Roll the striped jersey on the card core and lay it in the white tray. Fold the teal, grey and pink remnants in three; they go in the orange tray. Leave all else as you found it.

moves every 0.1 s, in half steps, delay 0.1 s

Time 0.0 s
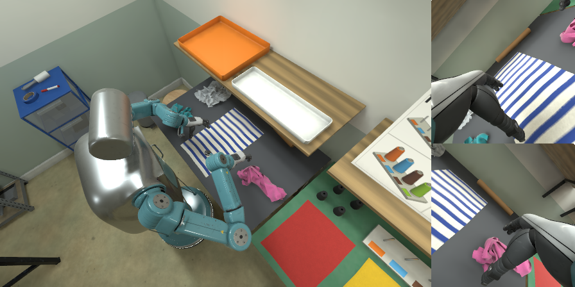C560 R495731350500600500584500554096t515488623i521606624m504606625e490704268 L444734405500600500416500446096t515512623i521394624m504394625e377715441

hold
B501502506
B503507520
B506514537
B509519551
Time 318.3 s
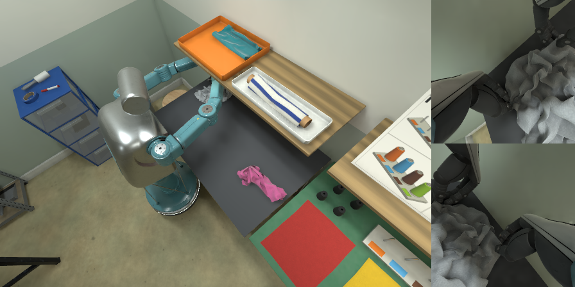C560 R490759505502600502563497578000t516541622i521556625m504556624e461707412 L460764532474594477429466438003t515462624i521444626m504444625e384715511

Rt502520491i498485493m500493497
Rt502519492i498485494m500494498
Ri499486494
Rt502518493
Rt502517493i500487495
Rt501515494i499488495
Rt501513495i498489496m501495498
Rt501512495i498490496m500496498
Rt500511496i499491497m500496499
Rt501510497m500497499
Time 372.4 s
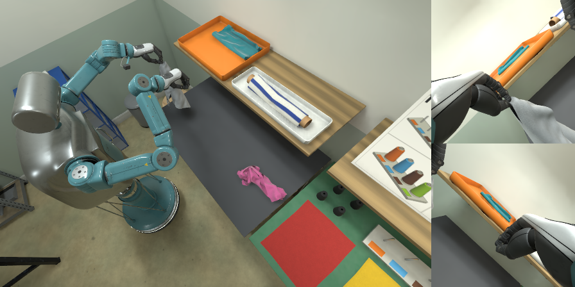C560 R442659418528593525569462562000t514543623i522552626m504549625e429668334 L406659465531593520421537451000t514455622i524448624m504447624e318659479

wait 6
R502506498501498504500t500499500i500501500m500502500 L500498498
R503514496505496509500t500490501i501509502m500510501 L501494496500500498500
R504524497510494513500t500480501i501519502m500516501 L501492494
R506532497514492518500t500479501i500521501m500517500 L501488492
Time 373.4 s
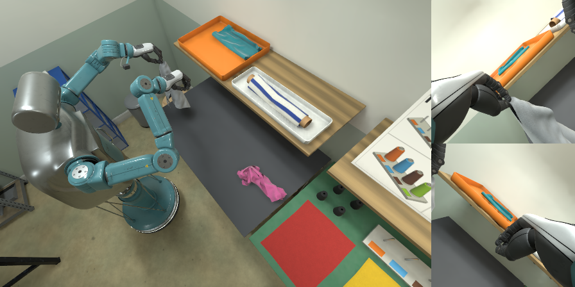C560 R442662417522593529569464562010t514534624i523560627m504558626e429671332 L406658464532593520422538451000t514455622i524448624m504447624e318659479

R509540495515490522500i499514499m500514500 L501486492502500498500
R507544495517488526500i499506499 L501486490
R507546495517488526500i499501499 L500486488502500498500
R507548495517490526500t501500500 L500484488
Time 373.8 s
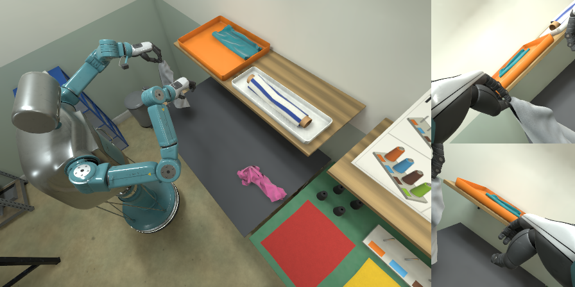C560 R443671417502591541570470564037t514520624i522574626m504572626e428681325 L406655462533592521422539451000t514455622i524448624m504447624e320657478

R506548497517490526500i500499499e491544462 L501484490500500498500
R506548497517490524500t501501500 L503484490501500496500
R508548497519490525500 L502484488
R506552499519488527500 L502484488
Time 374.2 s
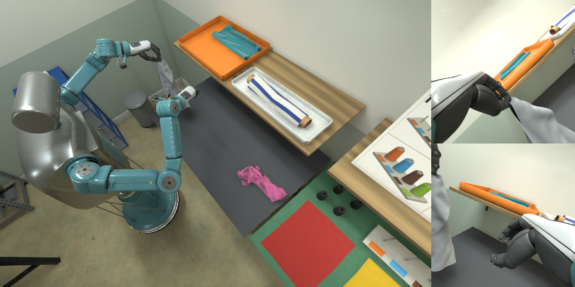C560 R443681417482584551571475566036t515521624i521573625m504572626e426691318 L407652460535591522423541451000t514455622i524448624m504447624e321655477

R506552499517488526500 L502484488502500498500e503484496
R506552499517490526500 L502484488
R506552499517492526500 L501484490500502498500
R506554501517492526500 L504484488500502498500
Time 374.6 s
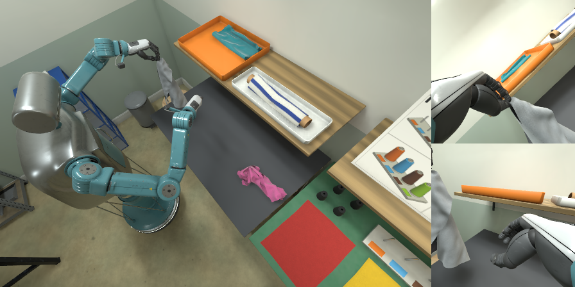C560 R444691417462572558570481569036t515521624i522573625m504572626e422700314 L407649458536591522423542452000t514455622i524448624m504447624e322653476

R503554504517494526500 L504484488503500496500
R501556508516494528500 L504484488
R496558512516496528500 L502484486
R494558515516496528500 L502484486500500498500
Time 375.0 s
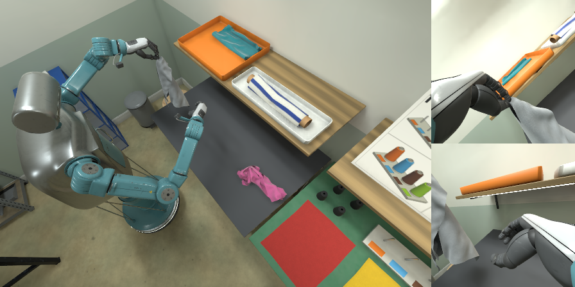C560 R443703419446555564570487570036t515521624i522573625m504572626e417708314 L408645455537590523424544453000t514455622i524448624m504447624e324650474

R493558519514496528500 L504484488
R491560523514496528500 L504484488502500498500
R489562525516496528500 L504482486503500496500
R488560527517496526500 L504482486
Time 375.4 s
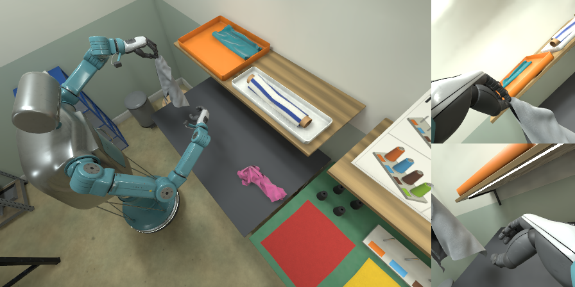C560 R441714423435535567570494571036t515521624i522573625m504572626e411716319 L409642452539589524424546453000t514455622i524448624m504447624e326648472

R488556527515496524500 L504484488
R489550525511496524500 L503486490500500498500
R491540521509498519500 L503490492
R492528515506498513500 L503492494
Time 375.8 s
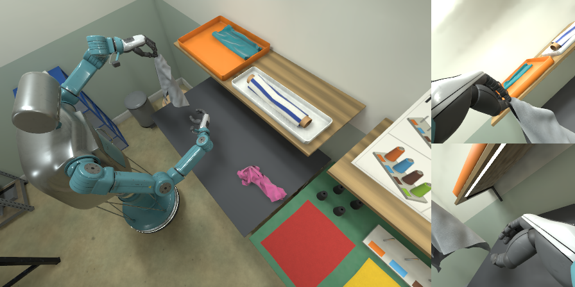C560 R439724428428517568568499573036t515521624i522573625m504572626e405720328 L409639450540588525425547453000t514455622i524448624m504447624e327646471

R495516507 L501496496
R500504502502500502500 L500498498
hold
hold
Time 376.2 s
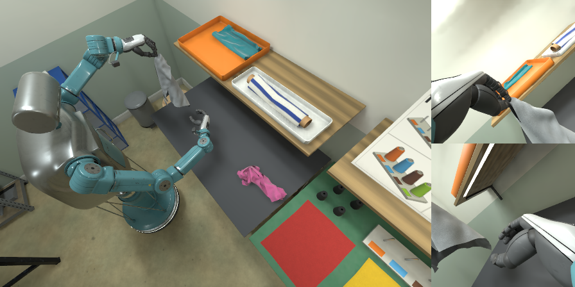C560 R438726429427514567568500573036t515521624i522573625m504572626e404720330 L410638450540588525425547453000t514455622i524448624m504447624e328646470

hold
hold
hold
hold
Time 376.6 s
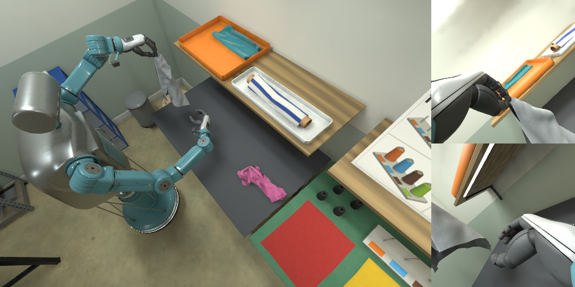C560 R438726429428514568568500573036t515521624i522573625m504572626e404720329 L410638450540588525425547453000t514455622i523448624m504447624e328646470

hold
hold
hold
hold
hold
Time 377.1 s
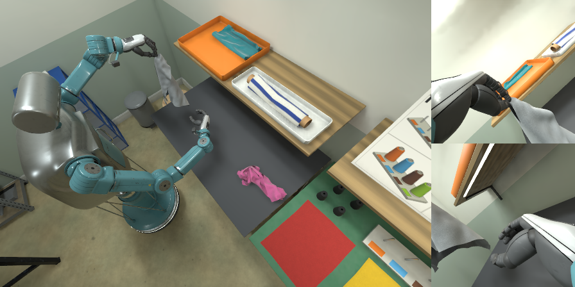C560 R438726429428514567568500573036t515521624i522573625m504572626e404720329 L410638450540588525425547453000t514455622i523448624m504447624e328646470

hold
hold
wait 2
R499504506500502500500
R498508512
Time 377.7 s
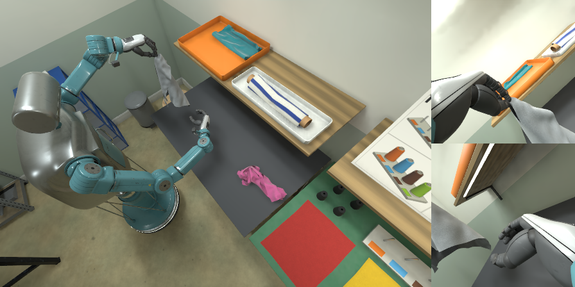C560 R438726430428514568569500573036t515521624i522573625m504572626e404720330 L410638450540588525425547453000t514455622i523448624m504447624e328646470

R495514520502504500500
R495514526504508503500
R492518529504510503500
R492516531504510503500
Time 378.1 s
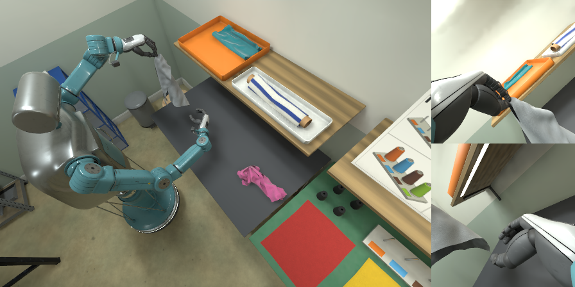C560 R437729435431512571572500570036t515521624i522573625m504572626e402722333 L410638450540588525425547453000t514455622i523448624m504447624e328646470

R490514533504510503500
R490514533502510502500
R486510530502508502500
R484506530504508503500
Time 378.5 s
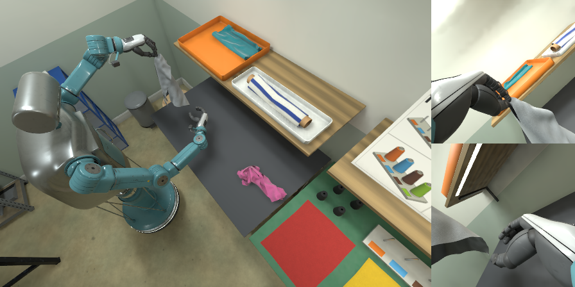C560 R434732442436509576576500565036t515521624i522573625m504572626e398723338 L410638450540588525425547453000t514455622i523448624m504447624e328646470

R482502530
R482500532
R482500532
R480500532
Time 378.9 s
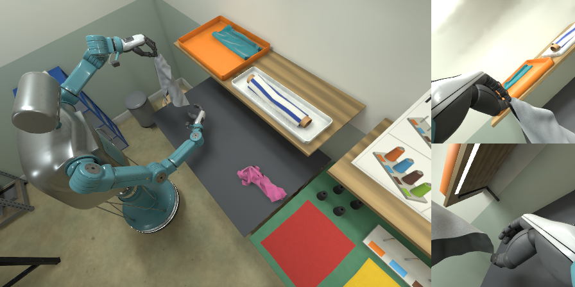C560 R431732448437507577578499563036t515521624i522573625m504572626e395723342 L410638450540588525425547453000t514455622i523448624m504447624e328646470

R480500530
R482500526
R485500520
R490500515
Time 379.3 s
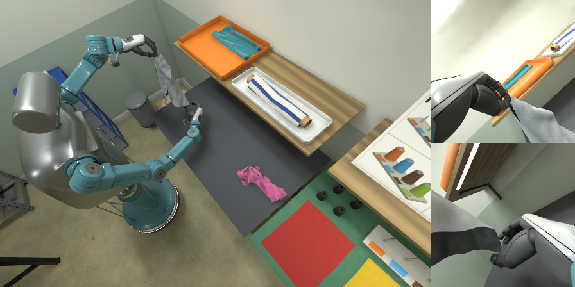C560 R427732454437507577578499563036t515521624i522573625m504572626e393723346 L410638450540588525425547453000t514455622i523448624m504447624e328646470

R495500507
hold
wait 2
R500498500t500502500i500498500m500498499
R500496500t501511498i499493499m500495498
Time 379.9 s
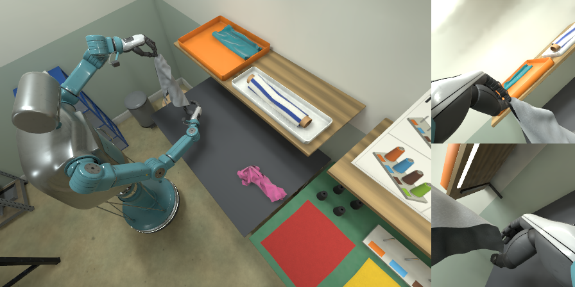C560 R426732455437507577578499563036t515521624i522573625m504572626e393723346 L410638450540588525425547453000t514455622i523448624m504447624e328646470

Rt500504500i500495500m500496500
R500496500t500507499i500495499m500497500
Rt499498501i500500501m500500501
R500496500t500502500i500498500m500499500
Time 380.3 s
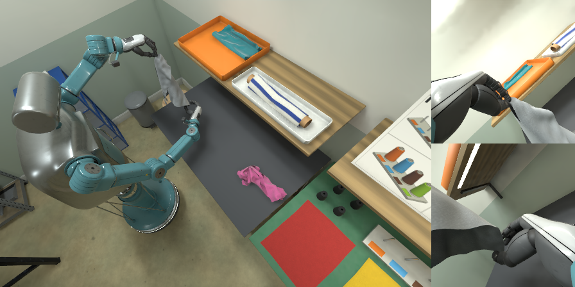C560 R426731455437507577578499563024t515528624i521566625m504568625e393723346 L410638450540588525425547453000t514455622i523448624m504447624e328646470

Rt501515496i499490497m500494498
Rt500503500i500496500m500496500
Rt500506499i500496499m500497499
Rt499494502i500504502m500500501
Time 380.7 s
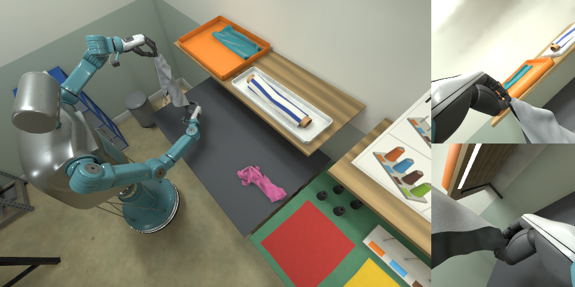C560 R426731455437508577578499563012t516535623i521561624m504564625e393723346 L410638450540588525425547453000t514455622i523448624m504447624e328646470

Rt500503499i500498499m500498499
Rt501512496i500492498m500495499
Rt500498501i500501501m500500501
Rt501506499i500496499m500498500
Rt499492503i500504502m500501501
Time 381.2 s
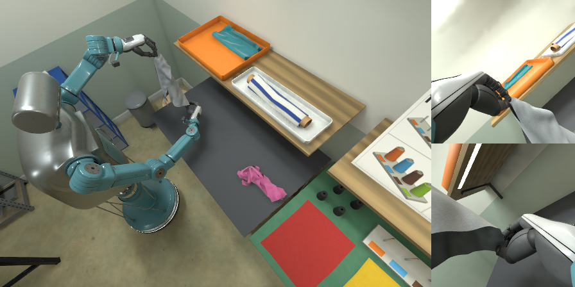C560 R426731455437508577578499563007t516538622i521559624m504561625e393723346 L410638450540588525425547453000t514455622i523448624m504447624e328646470

Rt500498501i500500501
Rt501508497i500494498m500496499
Rt500500501i500499500m501500500
Rt501510497i500493498m500496499
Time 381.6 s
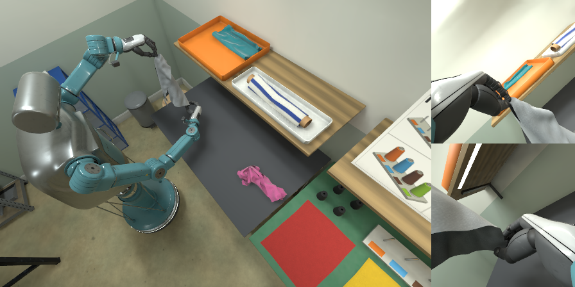C560 R426731455437508577578499563002t516540622i521556624m504559624e393723346 L410638450540588525425547453000t514455622i523448624m504447624e328646470

Rt499495503i500503502m500500501
Rt500501500i500499500m500499500
Rt501514494i499491496m500495498
Rt503528486i499481491m500490495
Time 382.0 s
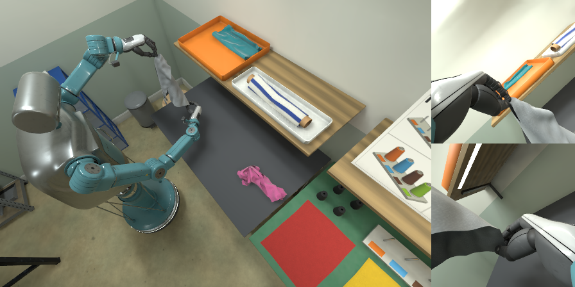C560 R426731455437507577578499563002t516540623i521556625m504558625e393723346 L410638450540588525425547453000t514455622i523448624m504447624e328646470

Rt499495502i500503501m500500501
Rm500500503
Rt501500500i498499500m500501501
Rt503519492i498487495m500494497
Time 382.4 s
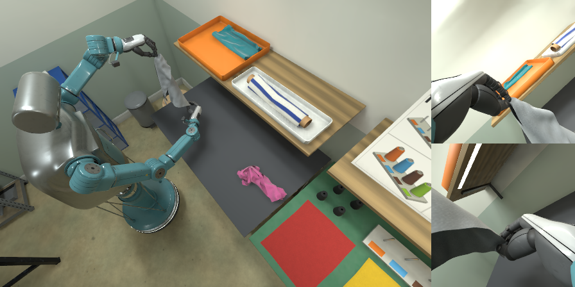C560 R426731455437508577578499563001t515540624i521556625m504555625e393723346 L410638450540588525425547453000t514455622i523448624m504447624e328646470

Rt505532483i498479490m501490494
Rt501494502i500503501m500500501
Rt501500500i500498499m500500501
Rt502512495i498490496m500496499
